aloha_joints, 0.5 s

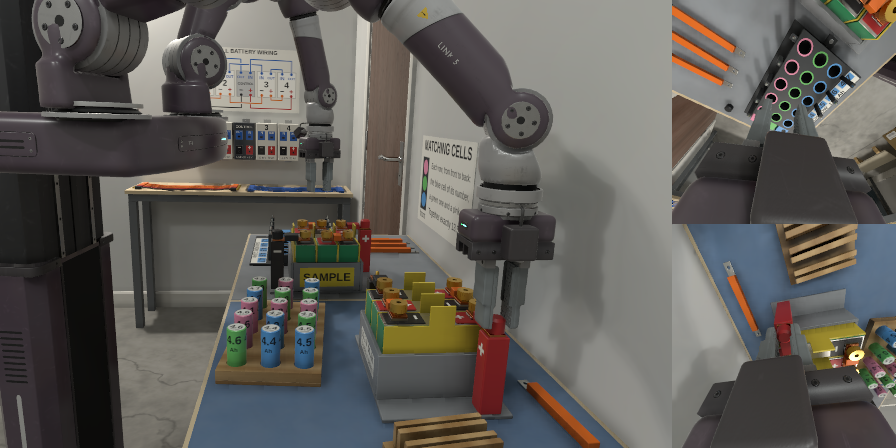R joints 10 61 19 54 0 45 72, 570 -276 130, 1 -1 -100, -99 -16 -1, 21. L joints 41 18 42 102 0 17 -100, 299 400 178, 1 0 -100, -85 -52 0, 34. Torso joints 826. Base. Camera 404 -817 349, -5 98 -21, 100 6 3
[0.718, 0.310, 0.740, 1.784, 0.007, 0.304, -1.743, 0.36, 0.170, 1.068, 0.339, 0.943, -0.008, 0.784, 1.249, 0.22, 0.826, 0.000, 0.000, 0.000]

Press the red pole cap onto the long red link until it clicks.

[0.716, 0.307, 0.738, 1.785, 0.005, 0.308, -1.740, 0.36, 0.170, 1.065, 0.342, 0.949, -0.005, 0.783, 1.246, 0.00, 0.825, 0.000, 0.000, 0.000]
